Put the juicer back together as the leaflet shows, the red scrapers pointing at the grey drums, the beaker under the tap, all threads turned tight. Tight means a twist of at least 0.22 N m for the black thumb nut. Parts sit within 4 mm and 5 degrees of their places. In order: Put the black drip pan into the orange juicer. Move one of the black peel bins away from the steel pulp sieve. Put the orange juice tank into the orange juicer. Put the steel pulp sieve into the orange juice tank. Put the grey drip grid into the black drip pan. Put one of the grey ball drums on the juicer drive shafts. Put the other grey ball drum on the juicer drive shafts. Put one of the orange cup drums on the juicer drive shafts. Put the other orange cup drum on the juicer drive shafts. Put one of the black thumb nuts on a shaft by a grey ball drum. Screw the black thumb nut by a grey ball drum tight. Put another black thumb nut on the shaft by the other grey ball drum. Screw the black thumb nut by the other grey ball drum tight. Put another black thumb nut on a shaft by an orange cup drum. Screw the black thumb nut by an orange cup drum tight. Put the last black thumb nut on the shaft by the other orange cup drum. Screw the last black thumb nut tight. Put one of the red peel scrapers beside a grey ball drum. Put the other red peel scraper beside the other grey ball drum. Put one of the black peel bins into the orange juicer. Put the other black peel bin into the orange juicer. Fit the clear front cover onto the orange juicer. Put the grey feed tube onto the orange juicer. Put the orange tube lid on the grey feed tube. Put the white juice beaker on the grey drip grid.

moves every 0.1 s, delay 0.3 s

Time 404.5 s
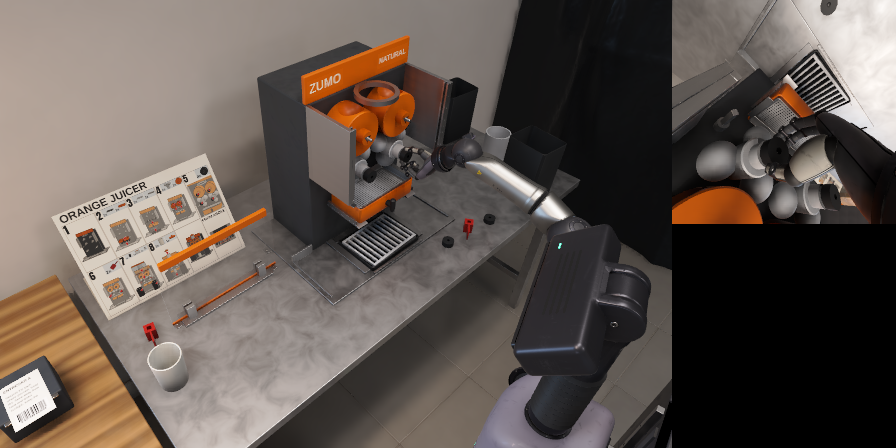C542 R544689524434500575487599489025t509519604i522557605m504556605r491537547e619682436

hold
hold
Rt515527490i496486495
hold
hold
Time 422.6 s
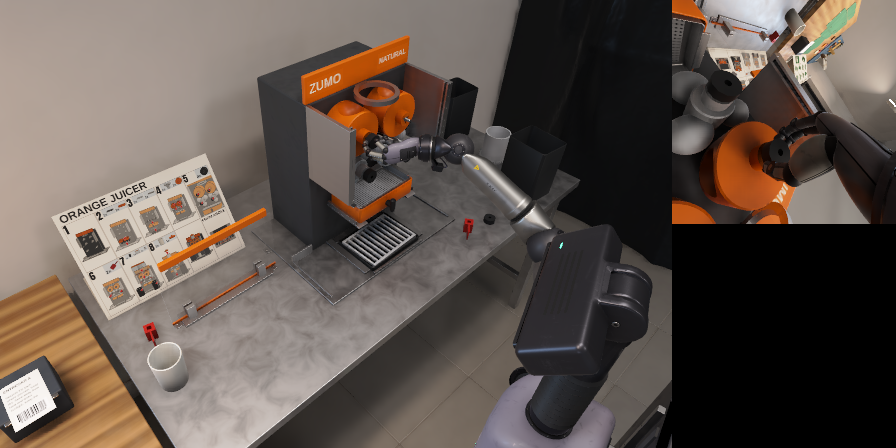C542 R518663501434500575425503434026t513518604i520557605m505558605r491536547e613694440

Rt500498499i500505500m500505500
Rt501495500i500507500m500507500r500499504
Rt501496500i500506500r500498505
Rt501498500r500498506
R499499498508500491500t501500500r500499504
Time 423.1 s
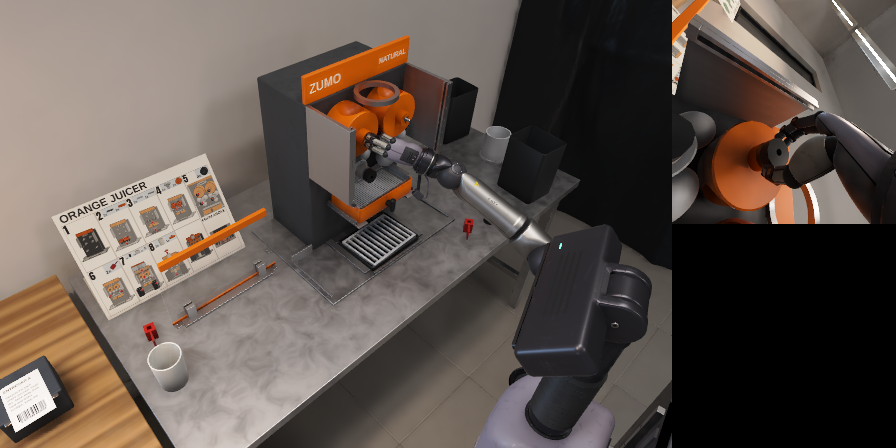C542 R518663501434500575438443446034t511514604i520561605m505562605r491536547e616704440

R499499497522500476500r500500503
R500499498535500461500
R502500499543500452500
R502501500545501448500
R502501500546501446500t499501500
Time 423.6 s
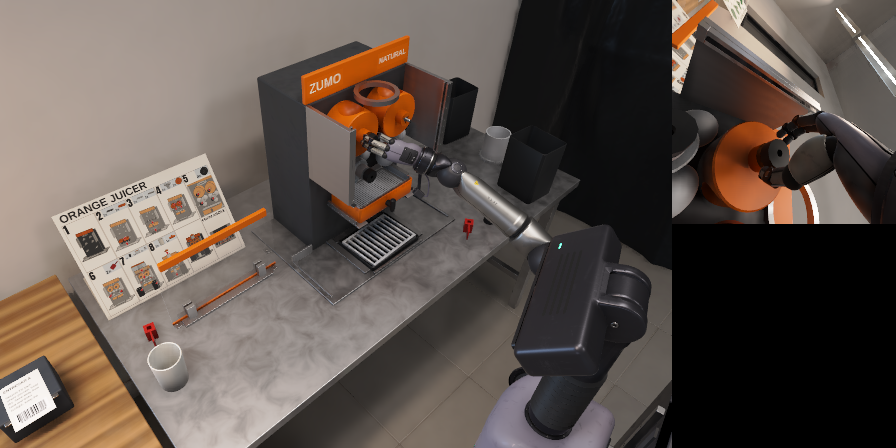C542 R518663501434499575434452442043t513511604i520566605m505567605r491534554e616702440

R501501501546502446500
R501500500546502447500
R501500500546501447500e477475498
R502499500546501447500
R501499500546501447500
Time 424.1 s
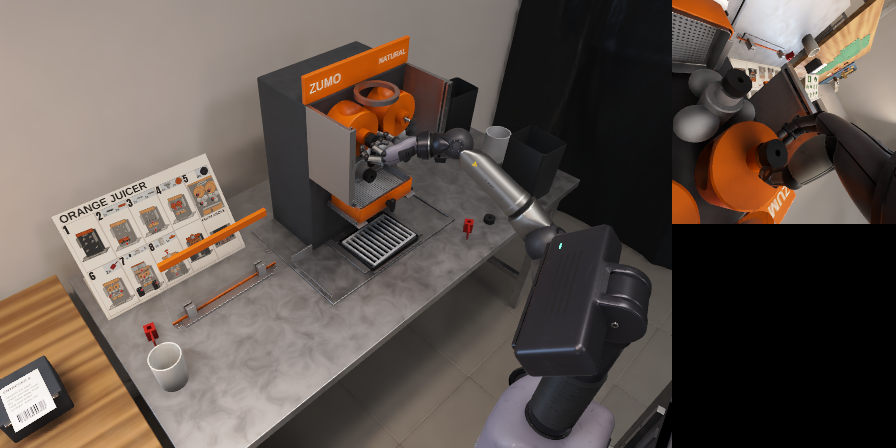C542 R518663501434499575432543441043t512511604i520566605m505567605r491534555e610689441

R501499499547501447500
R501499499547501447500
R500499499547500447500
R500498499546500447500
R500498499546500447500e494496499
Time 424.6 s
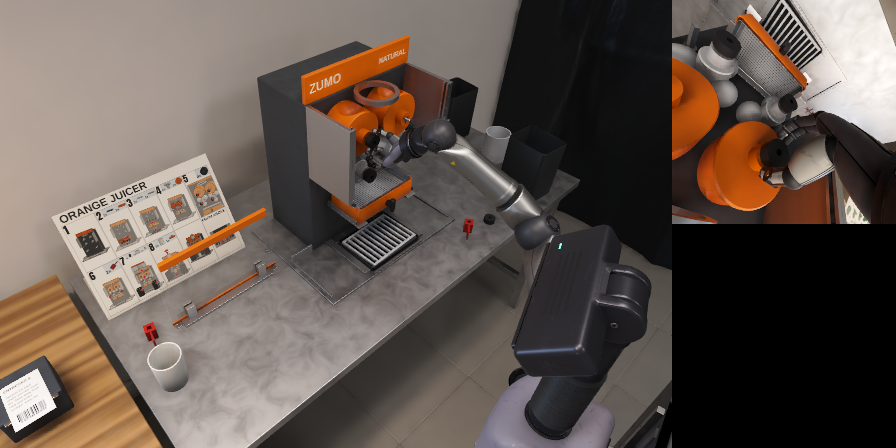C542 R519664501434500575490599492043t512511604i520567605m505567605r491534555e602680439

R500498499546501448500
R500499499547501448500
R500498498547500448500
R500498498547500448500
R500498498546500448500
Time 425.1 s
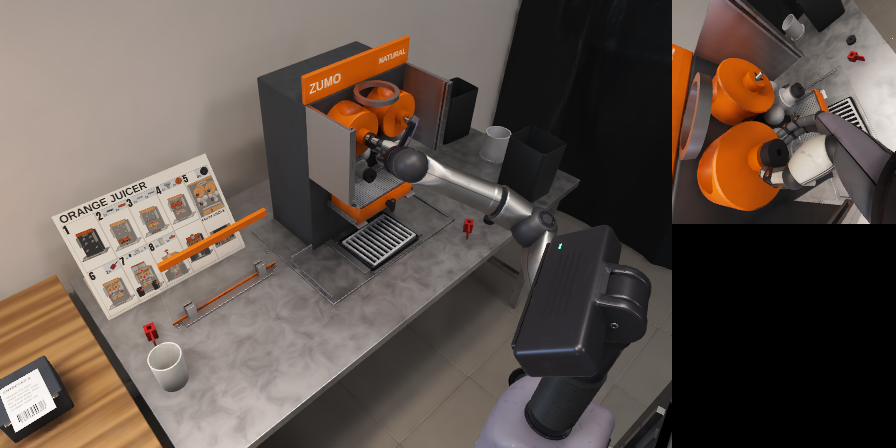C542 R519663502434500575557565550043t512511604i520567605m505567605r491534555e599676438

R499498498546500448500e517507501
R499499498547500447500
R499499498547500447500
R499499498547500448500
R499499498547500448500
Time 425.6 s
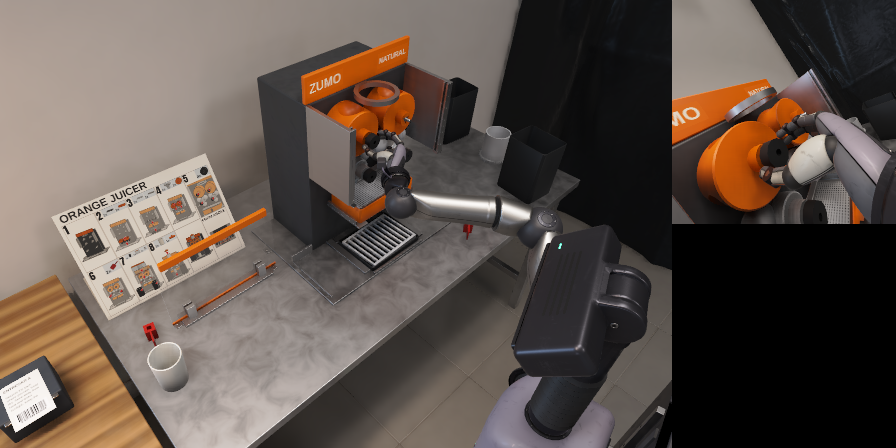C542 R519663502434500575572472563043t512511604i520566605m505567605r491534555e603677439

R499499497547500448500
R499499497547500447500e527506495
R499499497547500447500
R500500498547500447500
R500500499546500447500
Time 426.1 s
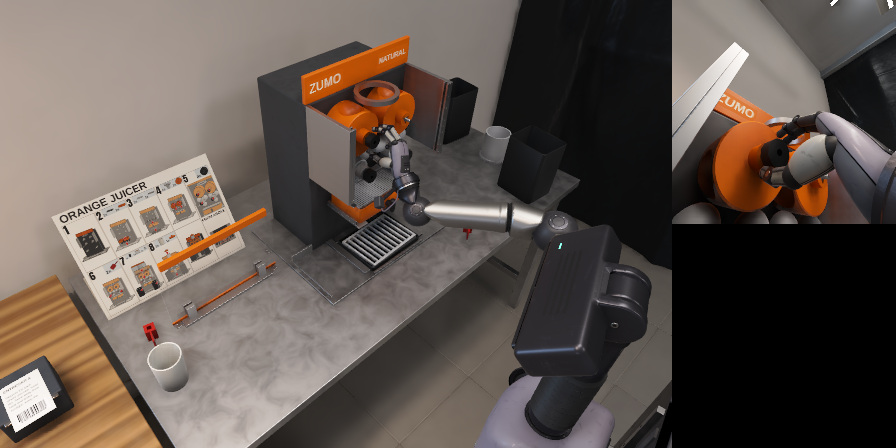C542 R519662501434499576523404519043t512511604i520567605m505567605r491534555e612679438

R500501500546500447500
R500501500546501447500
R500501501546501447500
R501500500547501447500
R502499500547501446500
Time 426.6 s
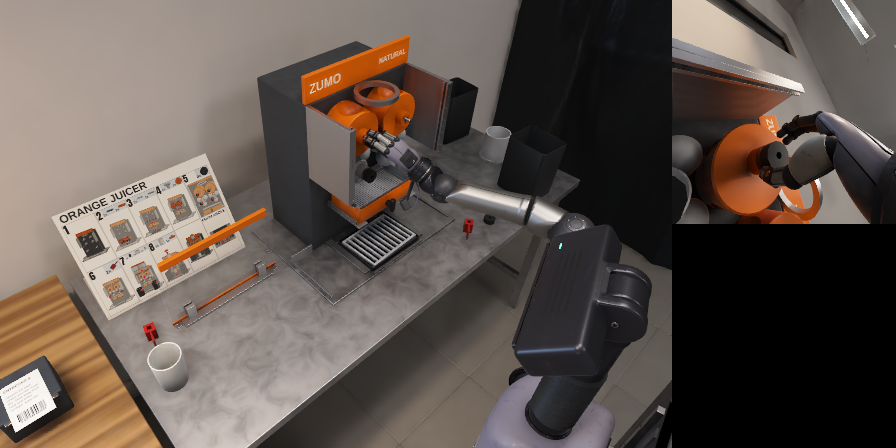C542 R518662500434499575453423457043t512511604i520567605m505567605r491534555e619678435

R502499500547501446500
R502500500546501446500e449444458
R501500499546501447500t500505500i500495500m500495500e438449453
R500499499546501447500e430458449
R500497499539500456500t500505500i500495500m500495500e438472456
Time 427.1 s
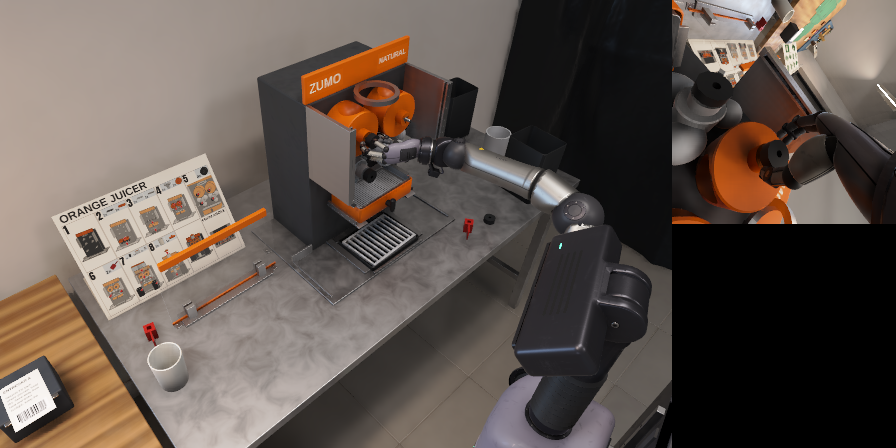C542 R518663501434499575425512435043t512511604i520566605m505567605r491534555e610656426

R499497498525500472500t500499500i500496500m500495500
Ri500496500m500495500
Ri500496500m500495500
Ri500501500m500498500
Rt501507500i499498500m500498499
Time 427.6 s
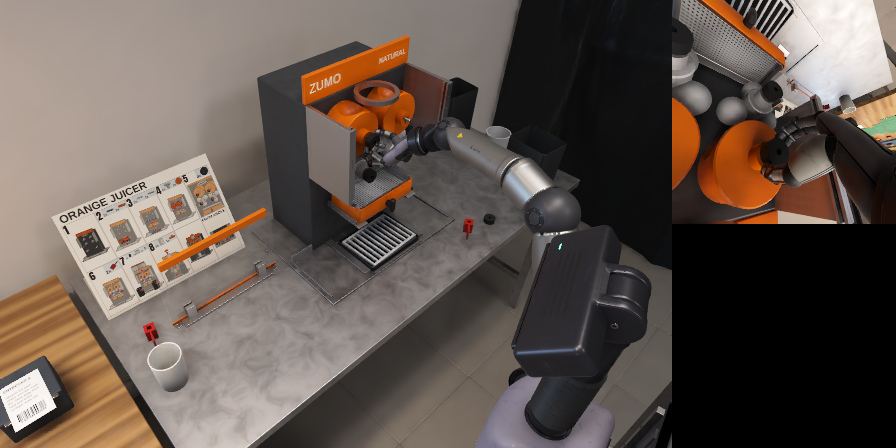C542 R518663501434499575459584465033t513515604i520561605m505561605r491534555e587640408

Rt501518497i499493498m500493497r500500498
R500499499499500501500t502526493i498488497m499489495
R500500499488500513500t501520495i499491498r500500498
R500500499474500529500t501516496i499492498m500492497r500500498
R500499498462500543500t502518496m500492497r500500498
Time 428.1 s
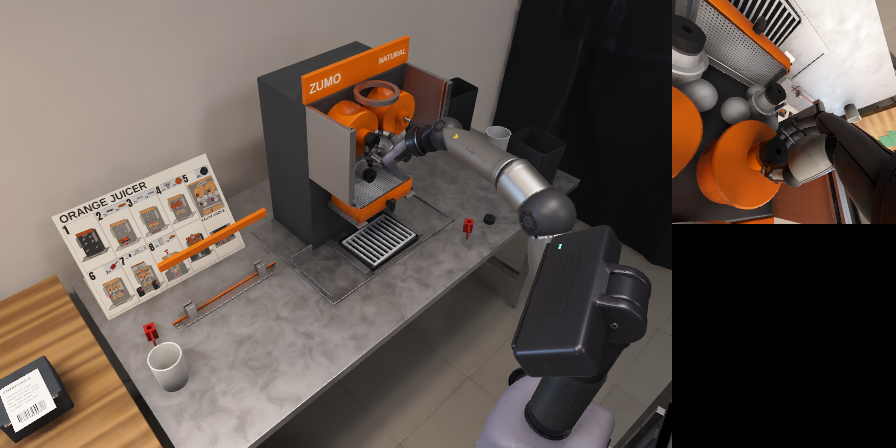C542 R518663501434499575462586467028t513517604i520558605m505557605r491534555e585640407

R500499499456500550500t504521494i499491497m500491496r500500498
R500498499454499553500t505524493i499490497m500489496r500500498e546528535
R500498499453499553500t506525492i498489497r500501498
R500498499453499554500r500501498
R500499499453499553500r500501498e540544532
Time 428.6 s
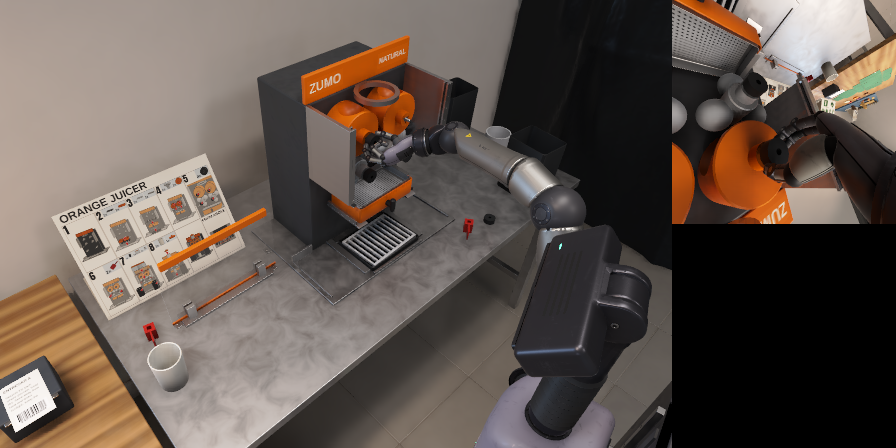C542 R518663501435500576434550444027t510517604i520557605m505557604r491534551e594644415

R500499499453500553500
R500499499453500553500
R500499499453500553500t506525492m500488495r500501499
R500499499453500554500
R500499499453500554500
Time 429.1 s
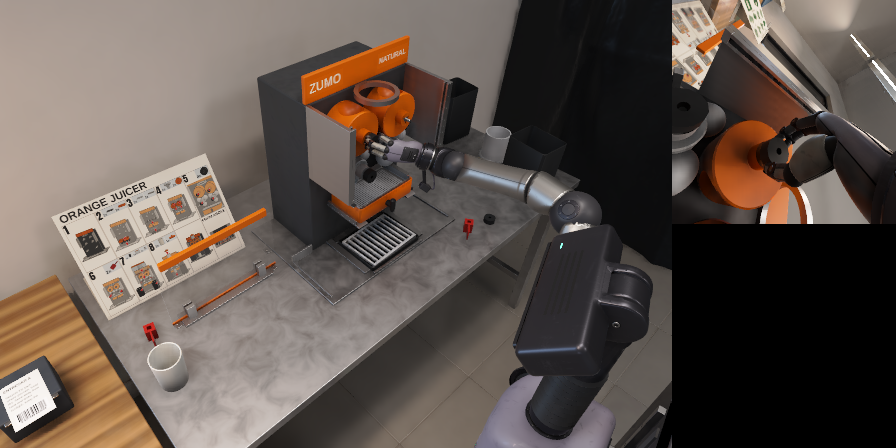C542 R519663501435500576433455441026t511518604i520557605m505557605r491535548e611659428

R500500499453500553500
R500500499453500553500
R500500498453500553500
R500500498453500553500
R499500498453500553500
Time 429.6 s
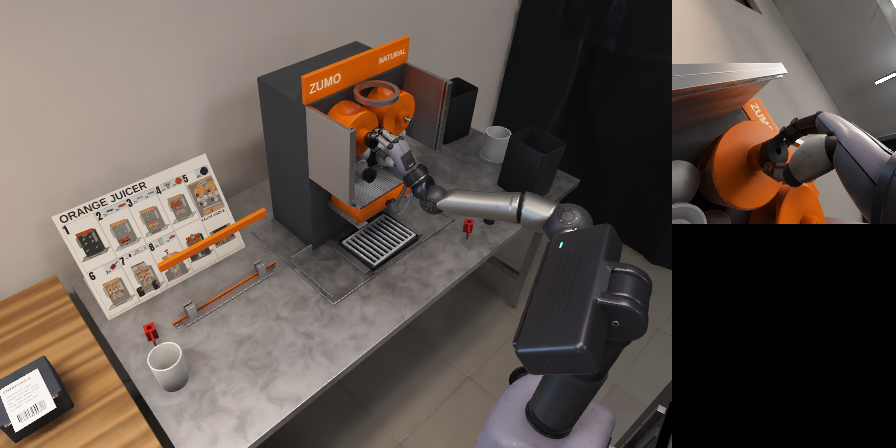C542 R519662502434500575492401493026t511518604i520557605m506557604r491536547e613672435

R499500498453500553500
R499500498453500553500
R499500498453500554500
R499499498453501553500
R499499498453501553500
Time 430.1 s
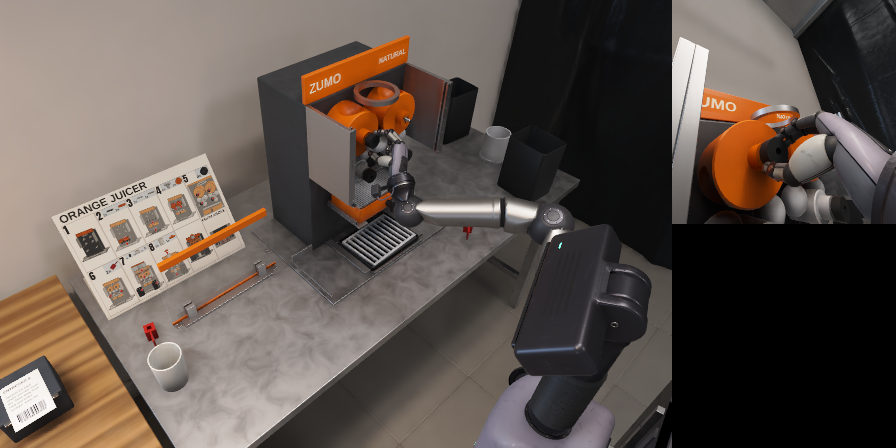C542 R519663502434500575558436551026t512518604i520557605m506557604r491536547e605673437

R499499498453500553500e493502501
R499499498454500553500
R499499498454500553500
R499499498454500553500t506525492m499489496
R499499498454500553500
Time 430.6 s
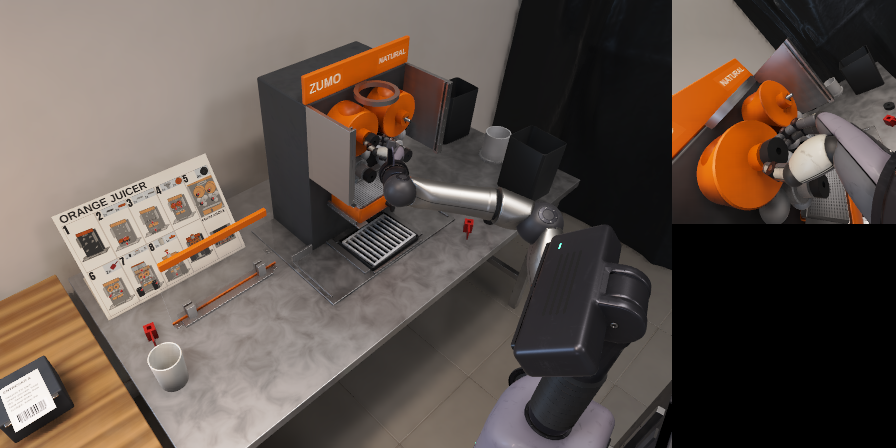C542 R519663502435500576572531562026t512518604i520557605m506557604r491536547e600671437

R500499498454500553500
R500498499453500553500
R500498499453499553500
R500499499453499553500
R500499499454500553500
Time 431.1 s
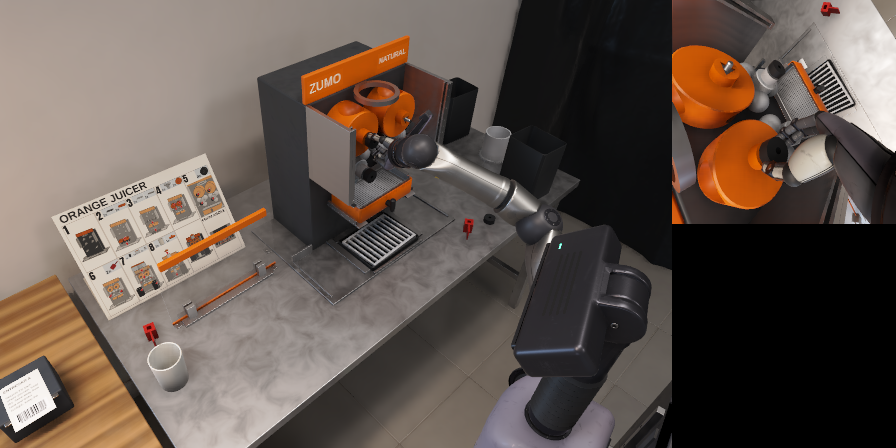C542 R518663501435499576520596518026t514518604i519558605m505556604r491536547e601674437

R500499499454500552500
R500499499454500552500
R500499499454500552500
R500500499453500553500
R500500499453500553500t502522493i499490497m500492497
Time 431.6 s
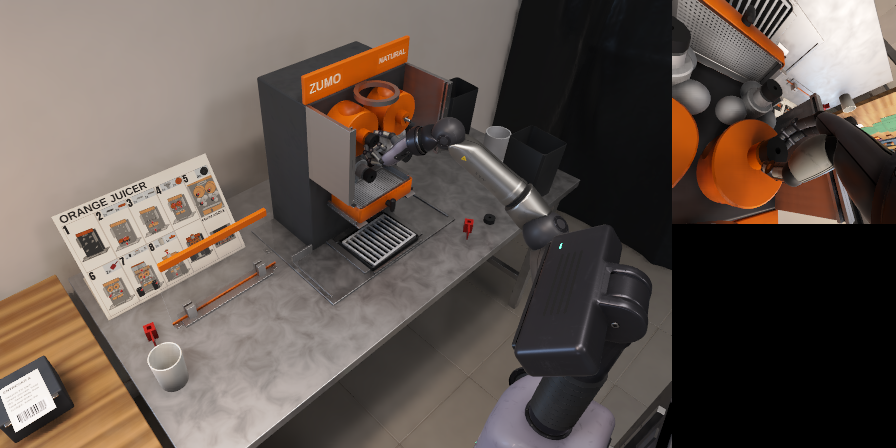C542 R518663501434499575450575457026t514518604i519558605m505556604r491536547e607681439

R500500499456500550500t501510498i500496499m500497499
R500500498459500547500t500499500i500501500m500501500
R500500499466500539500t501499500i500502500m500502500
R500501499477500525500t501498500i500504500m500504500
R500502500t502498500i500505500m500505500
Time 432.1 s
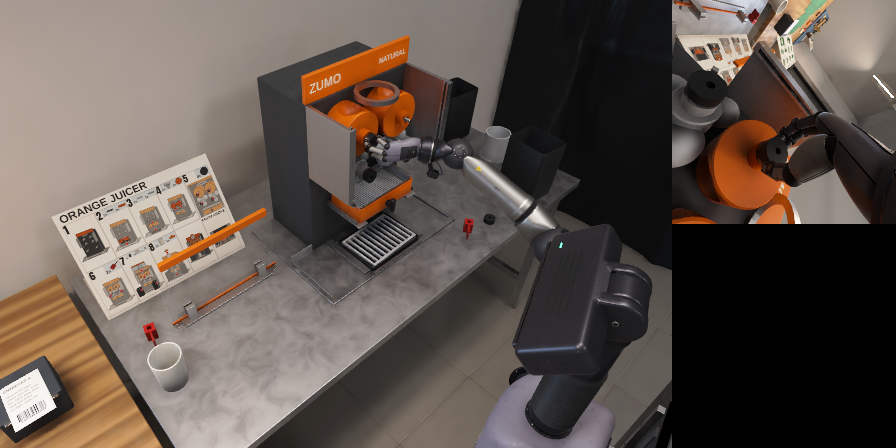C542 R518662501434500575426486435027t513517604i520557605m504556604r491536547e615693440

Rt502496500i500507500m500508500r500499503
Rt500497500m500507500r500498505
Rt499499500r500498506
R499499499501501499500
R499499498511500488500m501501500r500500503e499493500
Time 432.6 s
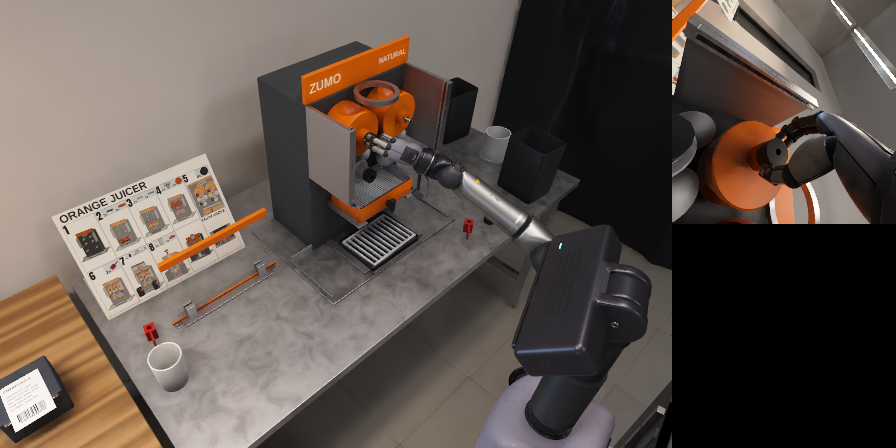C542 R518662501434500575439442446038t514512604i520563605m505562604r491536548e617701440

R499499497524500474500
R499500498536500460500i500501500
R500501500542501452500
R501502501545502448500
R502502501546502447500
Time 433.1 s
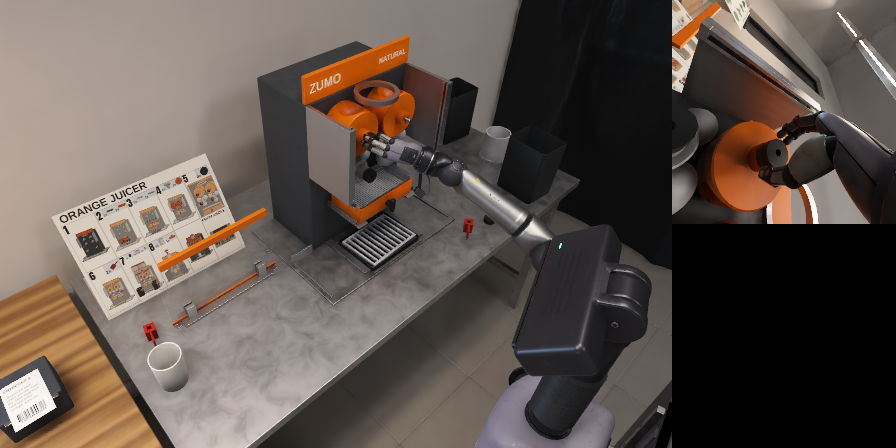C542 R518662501434499575433455441043t513511604i520566605m505566605r491534555e616699440

R502500501546502447500
R502499500546501447500
R501499500546501447500
R501499500546501447500
R501499500546501447500
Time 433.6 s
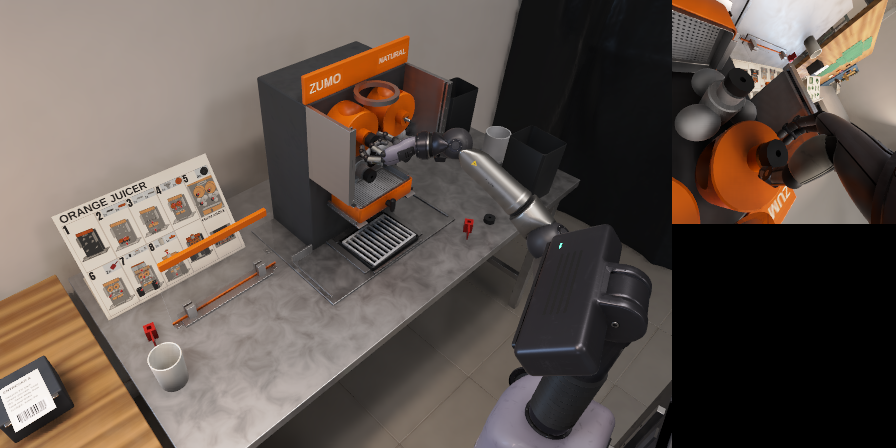C542 R518663501434499575433545441043t513511604i520567605m506567605r491534555e610687440

R501499499547501447500
R501499499547501447500
R500499499547501447500
R500499499546501447500
R500499499546501447500
